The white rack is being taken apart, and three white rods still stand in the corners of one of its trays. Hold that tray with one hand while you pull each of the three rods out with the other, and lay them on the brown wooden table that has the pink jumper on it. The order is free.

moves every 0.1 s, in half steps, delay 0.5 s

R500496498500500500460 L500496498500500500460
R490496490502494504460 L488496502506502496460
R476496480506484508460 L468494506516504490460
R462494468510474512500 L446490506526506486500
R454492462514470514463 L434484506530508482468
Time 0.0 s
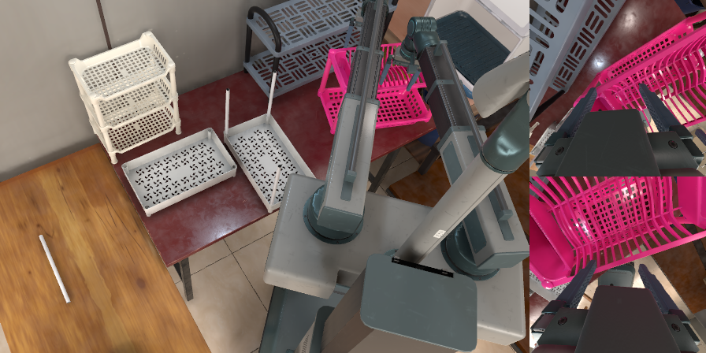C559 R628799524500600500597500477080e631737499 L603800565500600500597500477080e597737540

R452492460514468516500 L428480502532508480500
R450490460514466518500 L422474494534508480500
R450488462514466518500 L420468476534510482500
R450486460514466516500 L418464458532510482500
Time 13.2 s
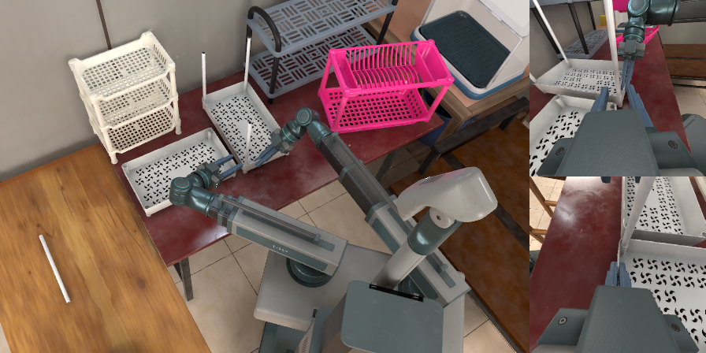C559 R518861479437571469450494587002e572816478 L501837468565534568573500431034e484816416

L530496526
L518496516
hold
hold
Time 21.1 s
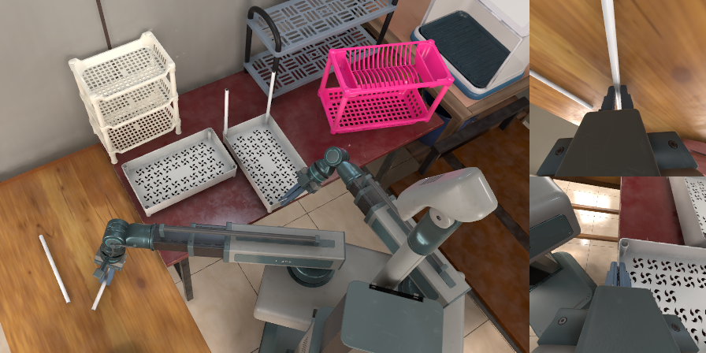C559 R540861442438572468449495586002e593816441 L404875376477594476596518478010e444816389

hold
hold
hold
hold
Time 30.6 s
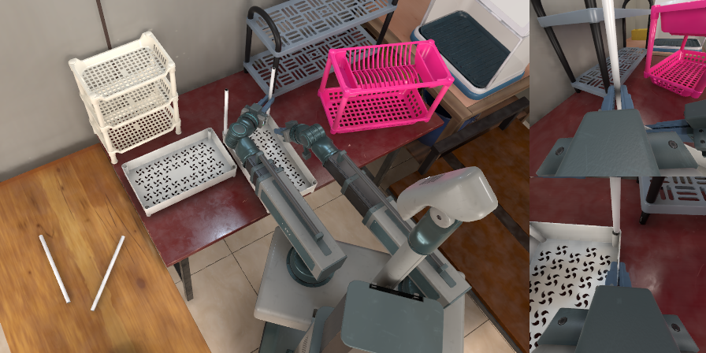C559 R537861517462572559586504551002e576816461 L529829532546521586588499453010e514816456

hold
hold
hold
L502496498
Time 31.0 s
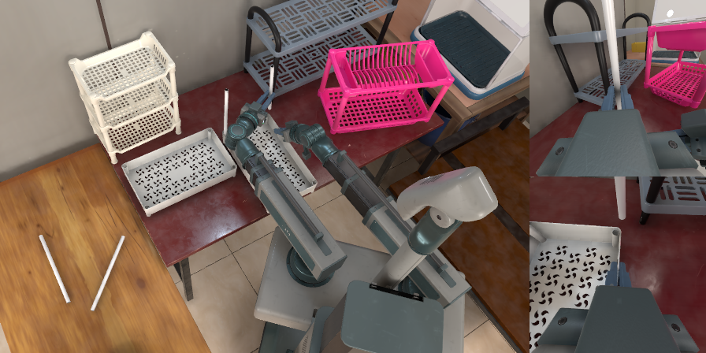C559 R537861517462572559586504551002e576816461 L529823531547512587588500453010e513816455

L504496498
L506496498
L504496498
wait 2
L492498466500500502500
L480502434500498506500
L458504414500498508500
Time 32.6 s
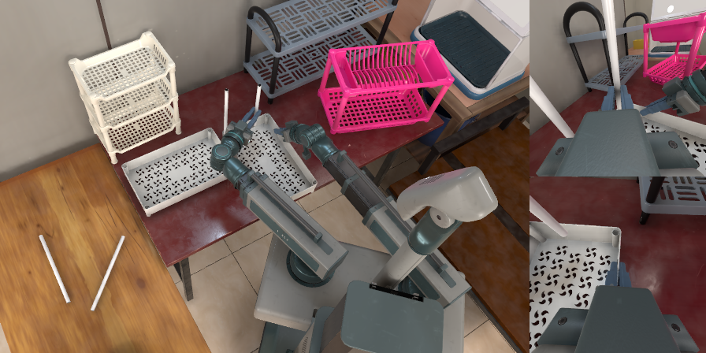C559 R537861517462572559586504551002e576816461 L512825508544514589589507455010e504816435

L396500443504472514500
L394498447502470516500
L392500449502470516500
L390500449500468518500
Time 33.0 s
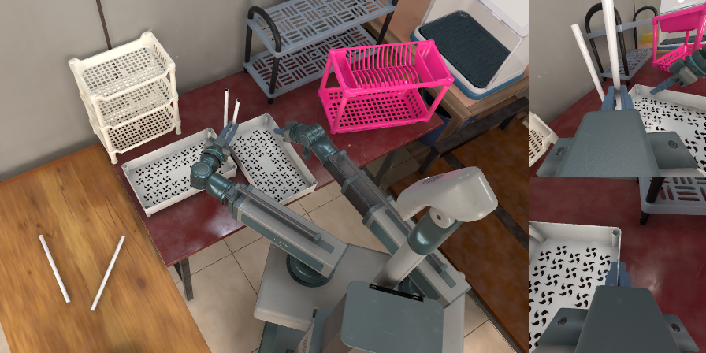C559 R537861517462572559586504551002e576816461 L493826494534516593593513464010e494816423

L390500447500468518500
L392500449498466518500
L392500449498466520500
L394500449496466520500
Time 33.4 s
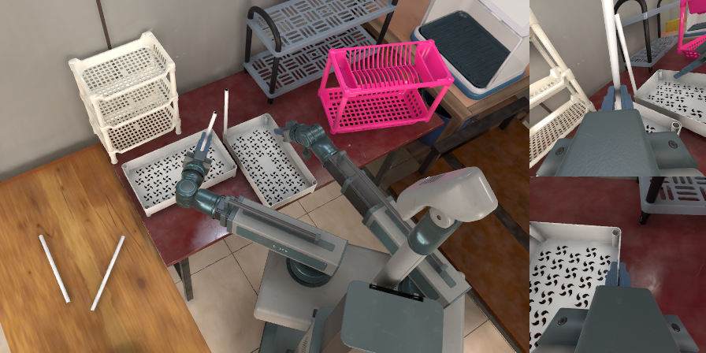C559 R537861517462572559586504551002e576816461 L471826482513517598596524484010e487816412

L396500449494466520500
L404504453492468520500
L412508456488468520500
L422514462484468518500
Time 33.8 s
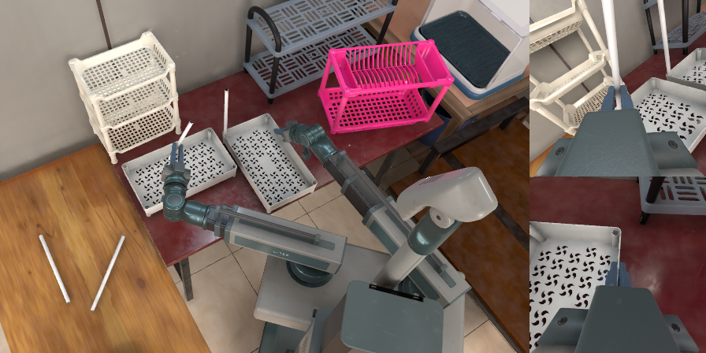C559 R537861517462572559586504551002e576816461 L448827472487518598593536506010e481816404

L436522466480468514500
L452532470476472510500
L464538474472474508500
L474540476470474506500
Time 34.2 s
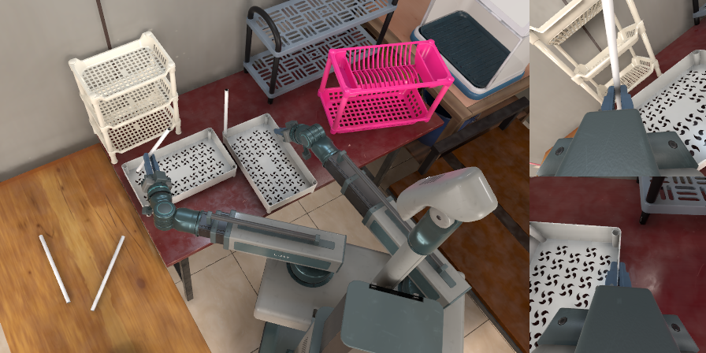C559 R537861517462572559586504551002e576816461 L427828461463520591583550523010e476816400

L480540476468476504500
L484540474468478504500
L484540468466478502500
L486538460466480502500
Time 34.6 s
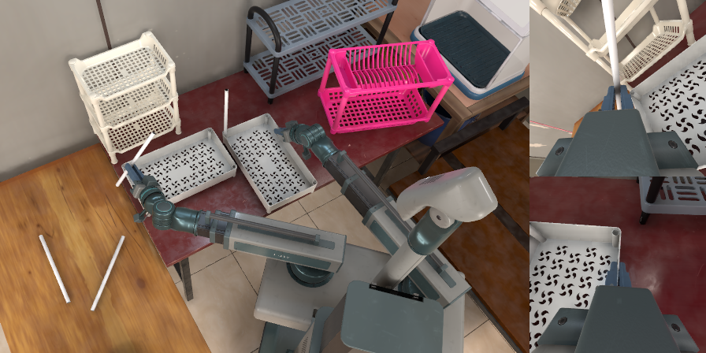C559 R537861517462572559586504551002e576816461 L416835455443531577573561530010e476816402

L484536450464482500500
L480534440464484500500
L474532428464484498500
L470532416462486496500
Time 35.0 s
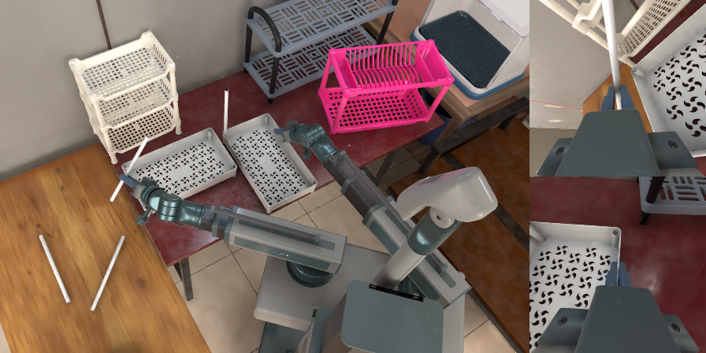C559 R537861517462572559586504551002e576816461 L412844450431545557567569526010e479816407

L470532408462488494500
L471530402462488490500
L469530400462490488500
L471528402464492486500
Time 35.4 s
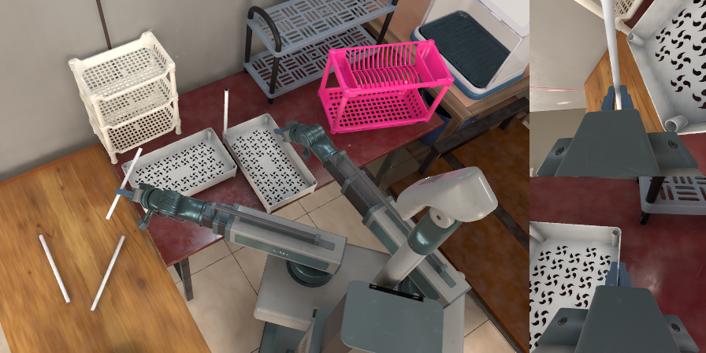C559 R537861517462572559586504551002e576816461 L407851438426557536565575516010e478816408

L473528404464496484500
L476526410466496480500
L478526418468498478500
L482526430470498474500
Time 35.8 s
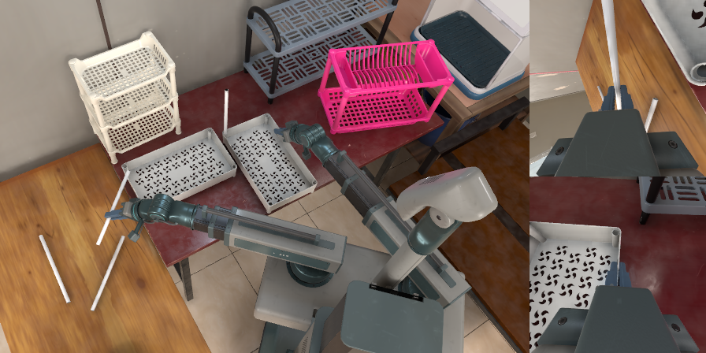C559 R537861517462572559586504551002e576816461 L402858421427567516568573503010e473816405

L488528446474500470500
L496528470482500468500
L502528492490500466500
L504524500492500466500
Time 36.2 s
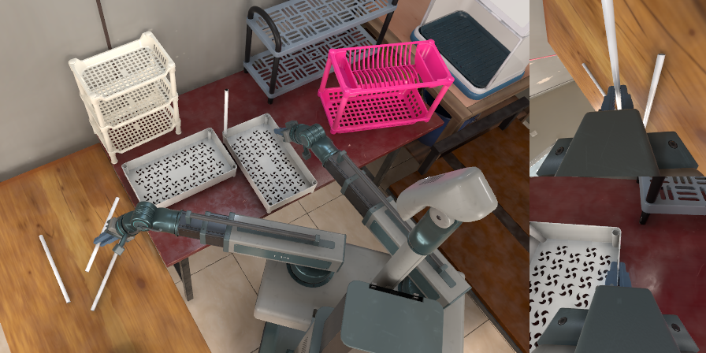C559 R537861517462572559586504551002e576816461 L395865399438578493578561486010e460816399

L504518500492500468500
L504512500494500474500
R502496500500500500528 L504506500496500480512
L502502500
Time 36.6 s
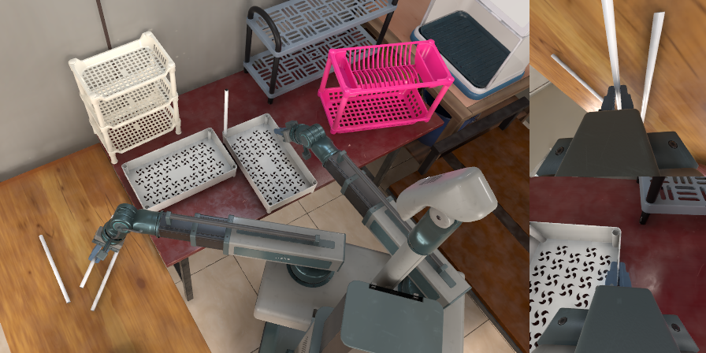C559 R537861517462572559586504551002e576816461 L394870392454587483588542479010e449816399

L502498500500498496500
hold
L500496498500500500500
L500496498
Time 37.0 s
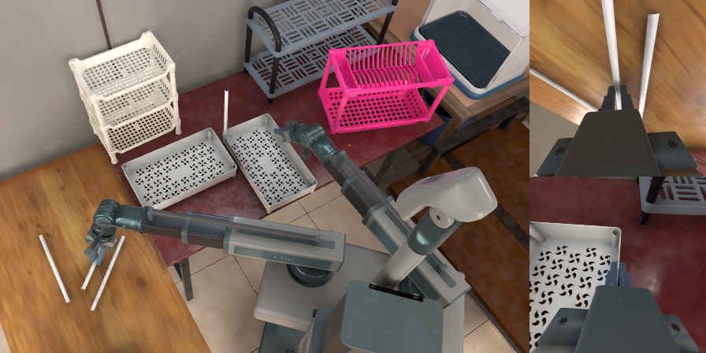C559 R537861517462572559586504551002e576816461 L394875392473594478595522478010e437816401

hold
L502496500
hold
hold
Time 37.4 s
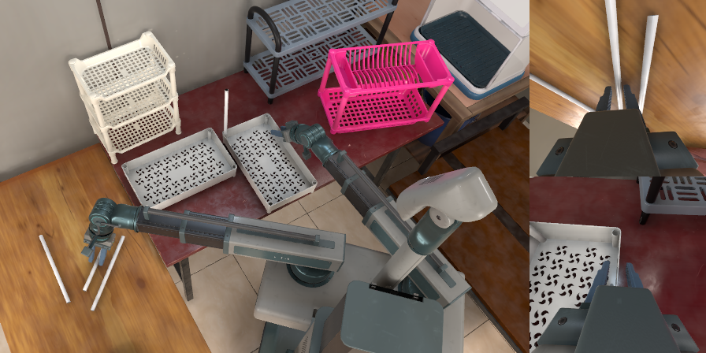C559 R537860517462571559586504551030e576816461 L394875392477595478596518478022e434816402

hold
hold
L500496500
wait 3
R504480494510502506500 L500490500502500512500
R510460488520502512500 L500484500506500524500
R514446480526502514500 L500474498508500534500
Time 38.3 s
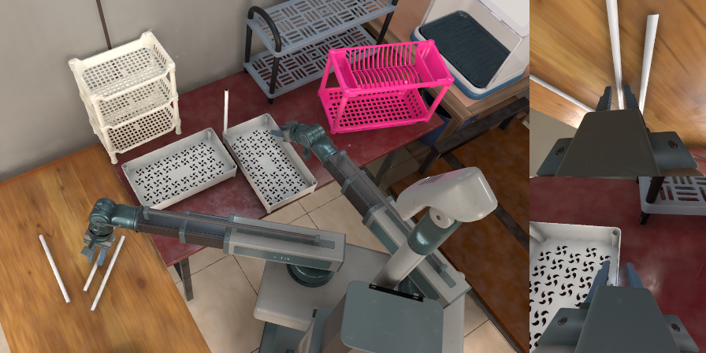C559 R537860517462571559586504551030e576816461 L394875392477595478596519478022e434816402

R514440480528500516500 L498468498510500538500
R506442482526496516500 L500466506514502538500
R500448488524490514500 L504466514518502534500
R486462494516482510500 L510474528526506524500
R474478500510474504500 L514480540532510516500
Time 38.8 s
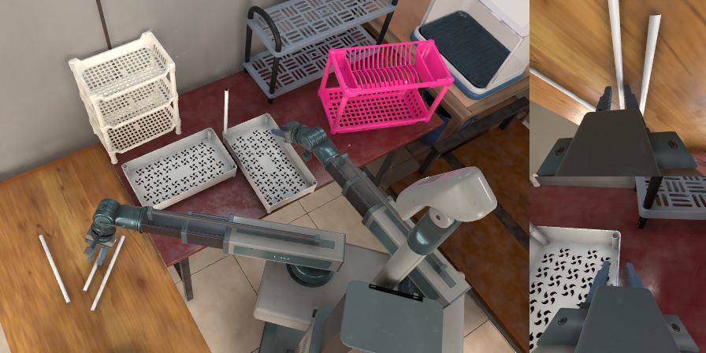C559 R538856516459564565586505550030e580816454 L394874392466592480593529478022e442816400

R468488504506470502500 L516482546538512510500
R466492504504468502500 L518482548538512506512
R464494504502466500500 L522480550538512502500
R464498504502466500500 L524478552538514500500
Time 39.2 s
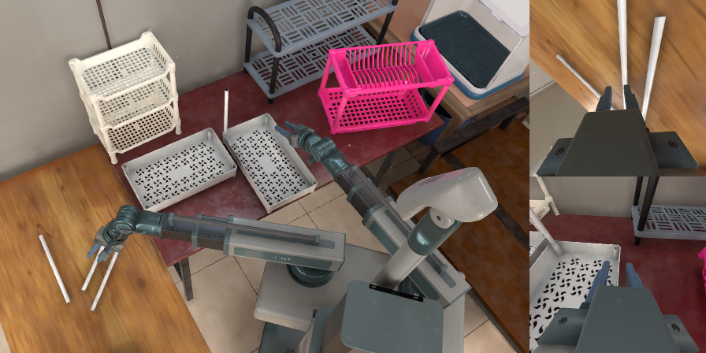C559 R539845513450547573583505555030e586816448 L394867394444582490583554482022e456816396

R464498504500464500500 L526474554538514500500
R464500502500464498500 L528470554538514498500
R466500502500466498500 L530468556538516496500
R466500500500466498500 L532464556538516494500
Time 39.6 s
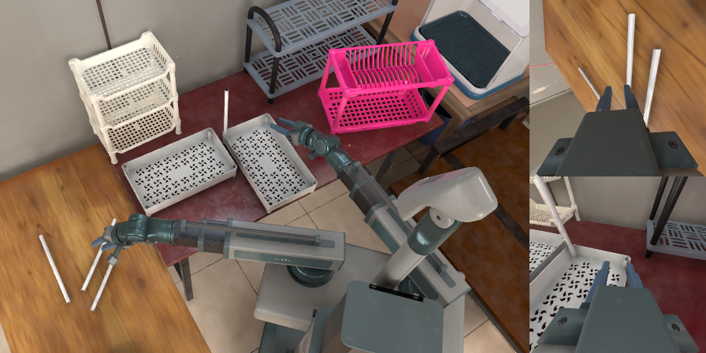C559 R531843513434544561570504572030e587816455 L397864404439578516577563491022e462816391

R468500502500466498500 L538460560538516494500
R470500504500466500500 L542458562538516492500
R470500502500466498500 L550458564536518490500
R470502502500464498500 L558458568534518488500
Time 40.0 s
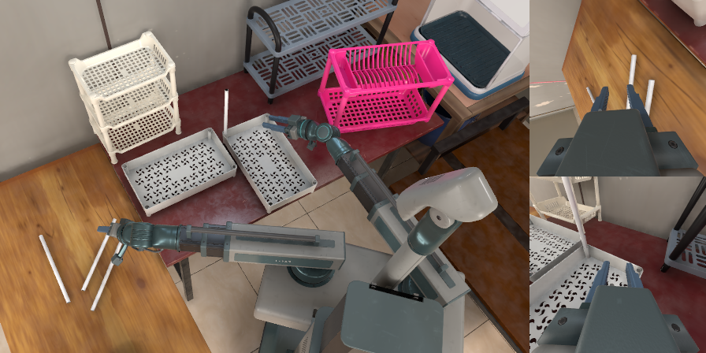C559 R524844514422544543550503587030e586816467 L402860415442570542577563501034e464816387

R472502502500466498500 L570460576532520484500
R474502502498466498500 L582464582528520482500
R476502502498466498500 L588470582522522480500
R476500502500466498500 L592476580518522480500
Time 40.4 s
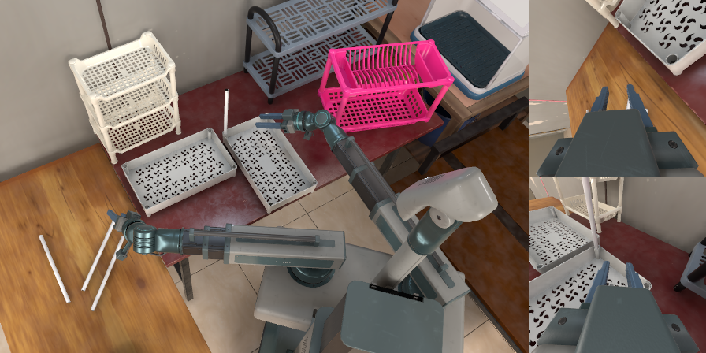C559 R517844514414545523527503596030e583816480 L410852428452558565581558508034e466816386

R478500502500466498500 L592480578514520478500
R478500502498466498500 L594484579512520478500
R480500504498466498500 L596486579508522478500
R480500504500466498500 L596486577508522478500
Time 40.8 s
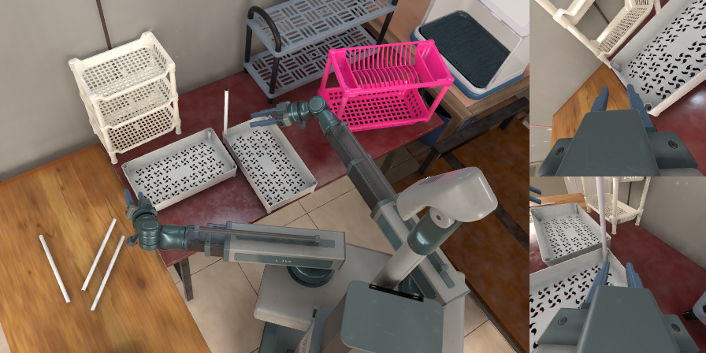C559 R510845515412547501502503600030e578816494 L425845444468547582588547508034e471816392

R484498504500466498500 L596486575506520478500
R486498504500468498500 L594484573506520478500
R490498504498474500500 L596484573504520478500
R492498502500480500500 L594484573504520480500
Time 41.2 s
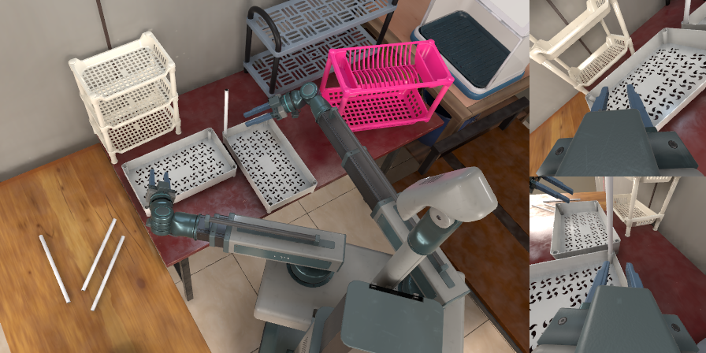C559 R506846515415548479478504597030e570816508 L444842461487542590595532498034e478816401

R498496500500488500500 L594482571504520480500
R500496500 L586482562502520480500
L570484550502516484500
L550488536502510488500
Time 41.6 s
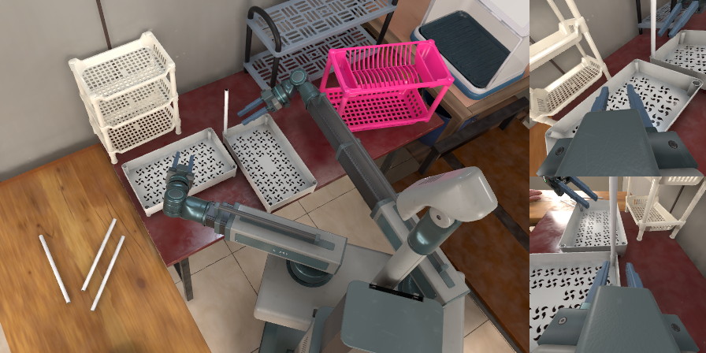C559 R502846516422549461458504591030e564816519 L461840476505539592597519487034e482816410

L528492518500506494500
hold
hold
hold
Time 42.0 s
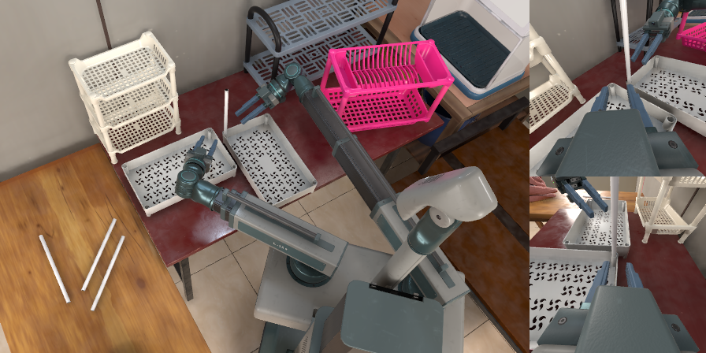C559 R501846517426549454449505586030e561816524 L482838492525535590596503472034e489816424

hold
hold
R502496496
hold
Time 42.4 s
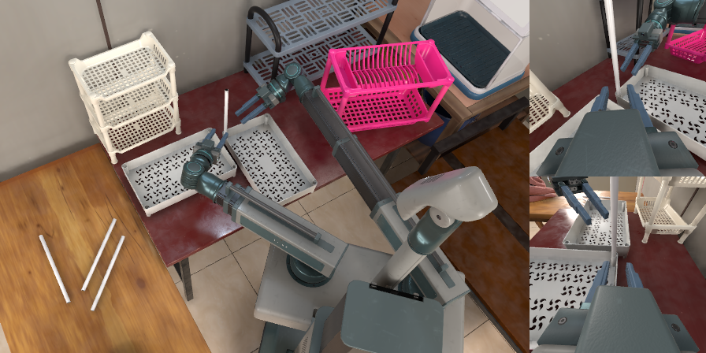C559 R501846517426549454450505586030e561816524 L487837496530534589595499468034e490816426

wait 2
R494512492504498492500
R488528486508498486500 L502496500
R484536484510498482500 L506496514
R488536486510498482500 L512496532
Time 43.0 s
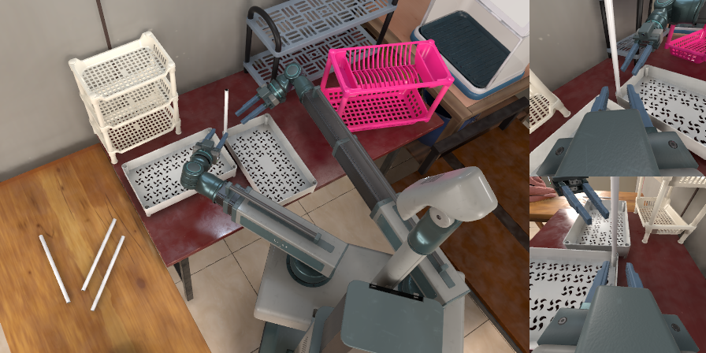C559 R501846517426549454450505586030e561816524 L487837496530534589595500468034e490816426

R490534490512498482500 L514498542
R490532490512500482500 L516498542
R490528492510500484500 L516496540
R494522494508500486500 L514496534
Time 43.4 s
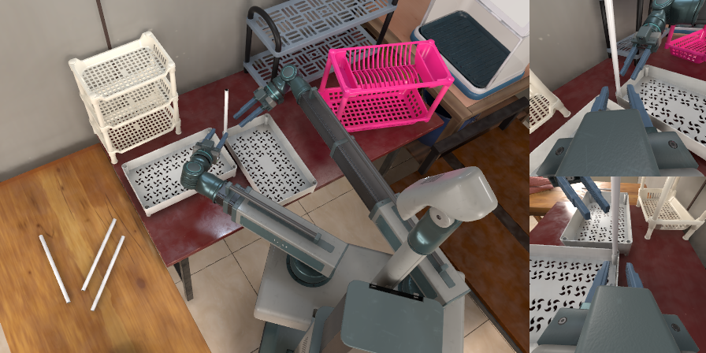C559 R499851514431557455449505586030e556816521 L487837497530533589595500468034e490816427

R498512496 L510496520
R500502496502500496500
hold
R500496498500500500470 L502496498500500500466
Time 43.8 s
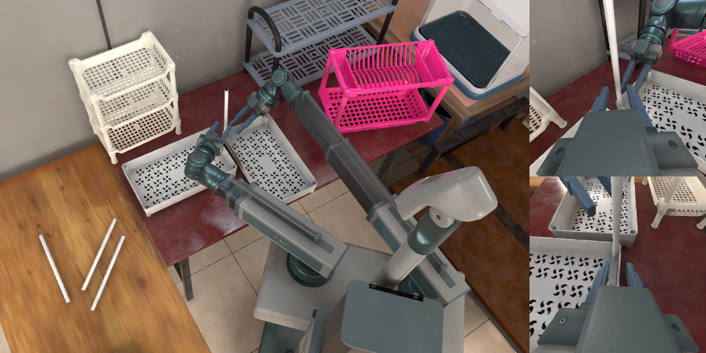C559 R497858513439568460449505586030e550816517 L490837506530534589595500468034e492816435

hold
hold
hold
hold
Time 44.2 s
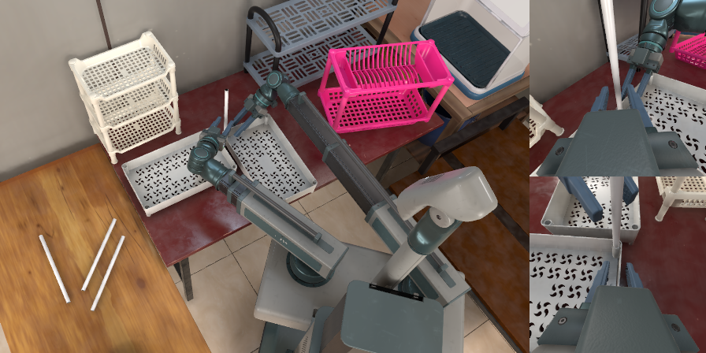C559 R496860512441571461449505586030e548816516 L491837509530534589595500468034e492816437

hold
hold
hold
hold
hold
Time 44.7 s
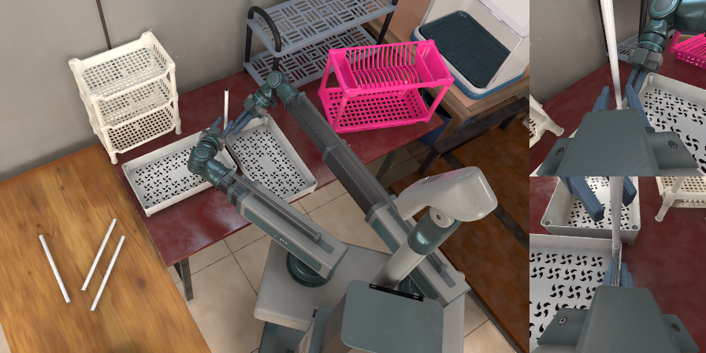C559 R496860512441571461449505586003e548816516 L491837509530534589595500468015e493816437

hold
L500490498504500500500
L500484498506500500500
L500476498510498498500
L500468498512498496500
L500460498516500494500
L500462498516500494500
L500462498516500496500
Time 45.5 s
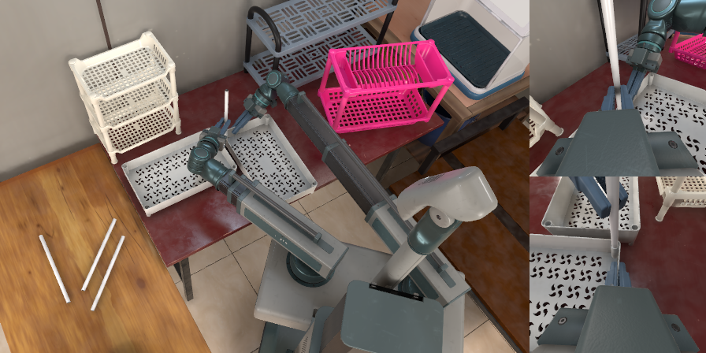C559 R496860512442571460449506586002e547816516 L491837509530534589595500468010e492816437

L502462498516500496500
L502462498514500496500
L502466498514500496500
L502476498
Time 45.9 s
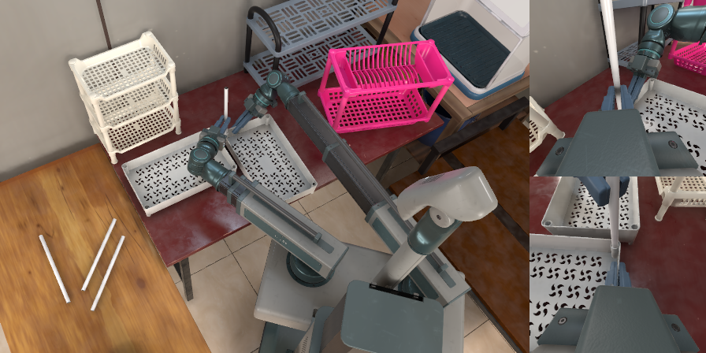C559 R496860512442571461449506586002e548816516 L491832509530526592595500469010e492816436

L502488498504500498500
hold
hold
hold
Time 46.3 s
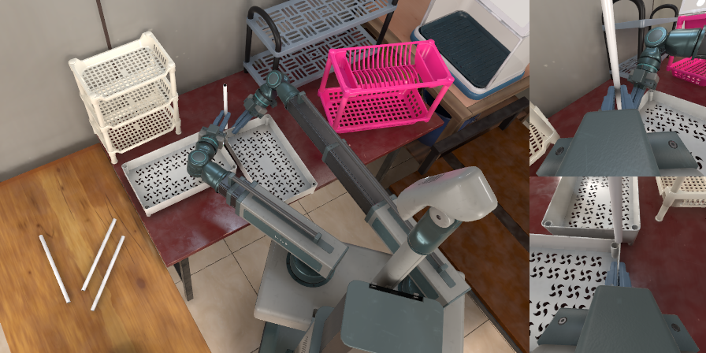C559 R496860512442571461449506586002e548816516 L491825509531515594595500469010e492816435

hold
hold
L502498500
hold
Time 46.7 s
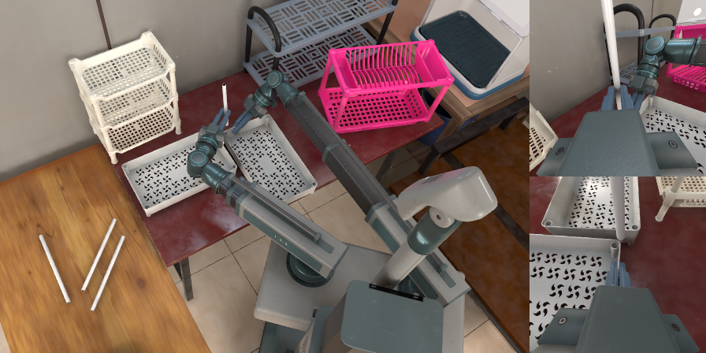C559 R496860512442571461449506586002e548816516 L491823509531512594595500469010e492816434

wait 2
L480500484500494510500
L456504468502486520500
L438508456502478526500
L432508452500476528500
L428506448500474530500
L426506446498474532500
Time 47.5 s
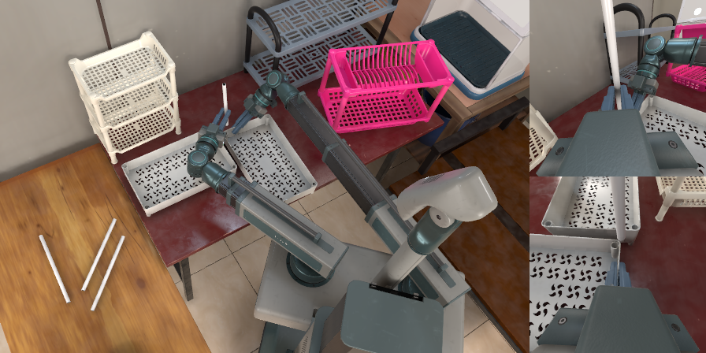C559 R496860512442571461449506586002e548816516 L489824508529513595595502470010e492816434

L426506446498474532500
L424504446496476530500
L424504444494476530500
L422506442492474530500
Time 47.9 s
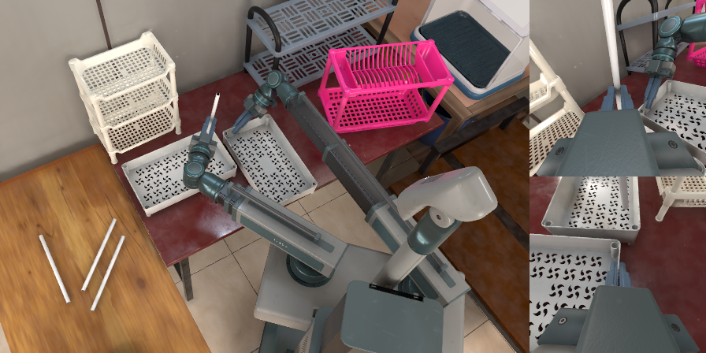C559 R496860512442571461449506586002e548816516 L477826500514516598597519484010e491816427

L422506440490474528500
L422508438488474528500
L422510436486474526500
L422514434482474524500
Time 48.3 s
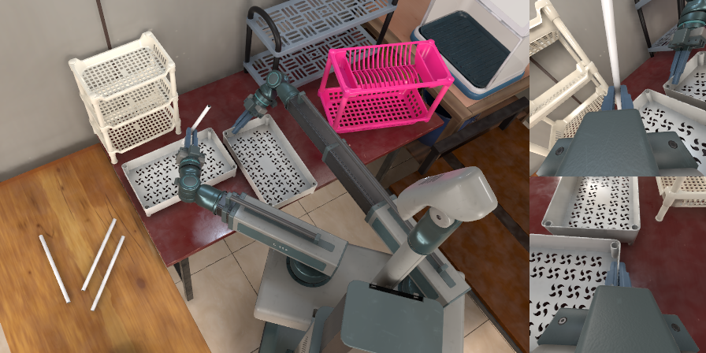C559 R496860512442571461449506586002e548816516 L459828487489519598590543501010e489816415

L422522432478474522500
L424526432476474518500
L426532432472476514500
L428538432470476510500
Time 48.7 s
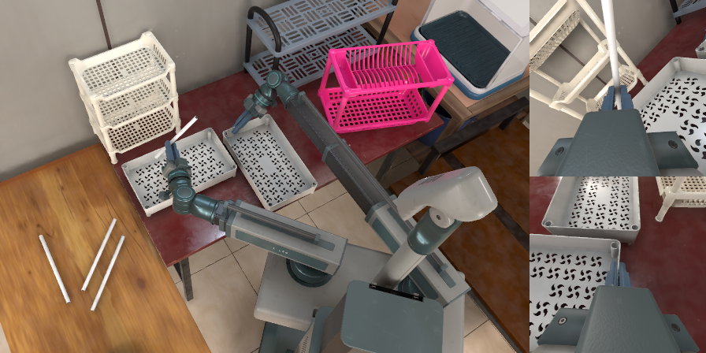C559 R496860512442571461449506586002e548816516 L445830476470522593580559512010e488816410

L430542432468476506500
L434542434468476504500
L436544434466478500500
L440544436466478498500
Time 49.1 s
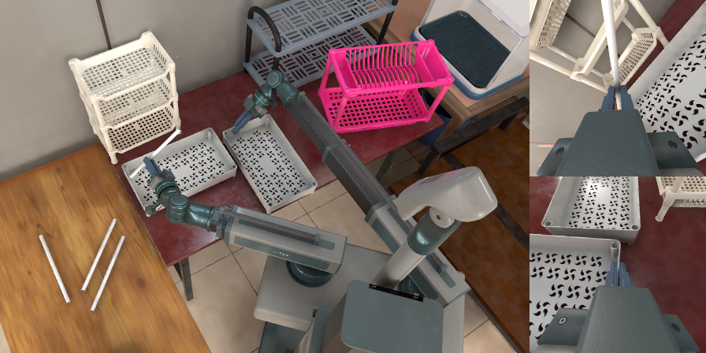C559 R496860512442571461449506586002e548816516 L429835462451531581568571515010e485816404

L442542436466480496500
L446540436466480496500
L448538436464480494500
L450536438464480492500
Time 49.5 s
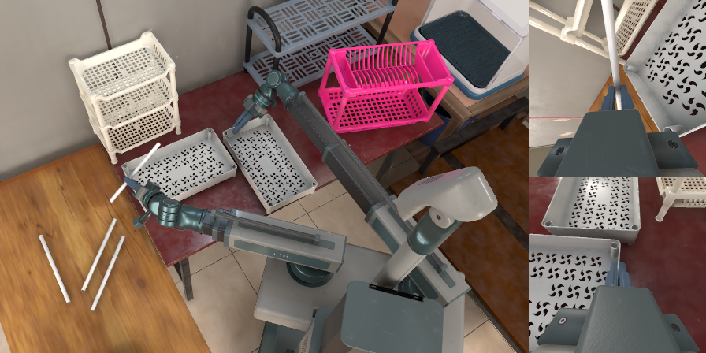C559 R496860512442571461449506586002e548816516 L414844448437545563564577508010e479816402

L454534440464482492500
L456530440466482490500
L460528442466484488500
L462524444466484486500
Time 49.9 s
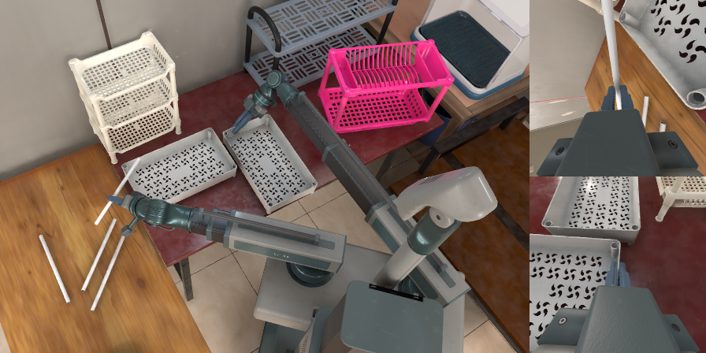C559 R496860512442571461449506586002e548816516 L401855433431562538566575497010e469816404

L466522446466484484500
L470520450468486482500
L476520458470488478500
L482522468474492472500
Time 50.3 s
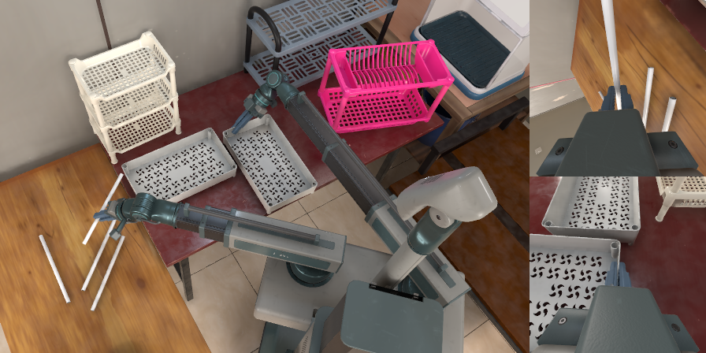C559 R496860512442571461449506586002e548816516 L391862420433573512572568488010e458816407

L492526484482496468500
L502526494490500466500
L506522498494500466500
L504516498494500468500
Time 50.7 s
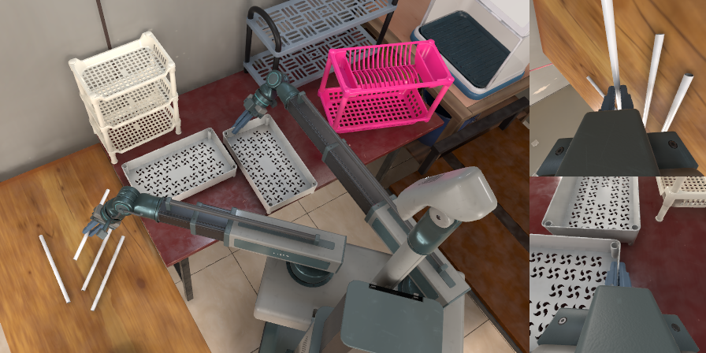C559 R496860512442571461449506586002e548816516 L385867410443582488582554482010e445816411

L502510500494500474500
R502498500502500500528 L502504500496500480512
L502500498498500490500
L502496498
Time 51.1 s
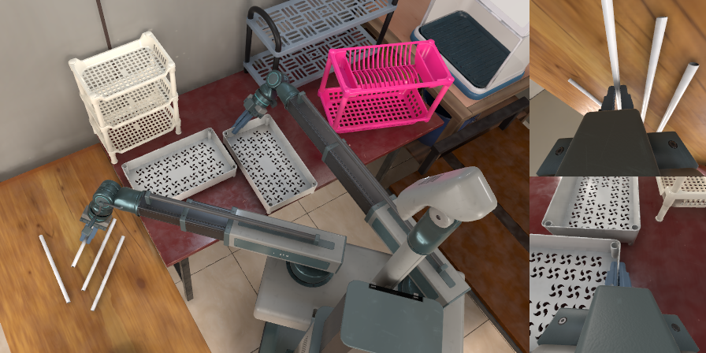C559 R496860512442571461449506586002e548816516 L384873408464591479592531478010e431816415

hold
L502496500500500500500
hold
hold
